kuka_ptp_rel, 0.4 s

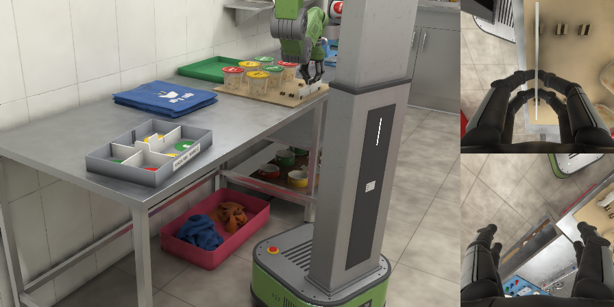R joints 55 -27 95 50 105 165 -16, 297 -511 209, 0 0 -100, 40 91 0, 126, tips 18 -74 147, 18 74 147, -18 74 147, -18 -74 147. L joints -57 10 30 70 126 140 22, 329 -194 68, 0 0 -100, 95 32 0, 0, tips 18 5 146, 18 -8 145, -18 -7 146, -18 6 146. Torso joints 742. Base. Camera -1074 1273 610, 73 -55 -40, -59 -81 2

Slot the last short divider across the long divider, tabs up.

L: PTP_REL {A1 0.49, A2 -3.42, A3 13.90, A4 -4.17, A5 -11.99, A6 14.74, A7 -12.47}
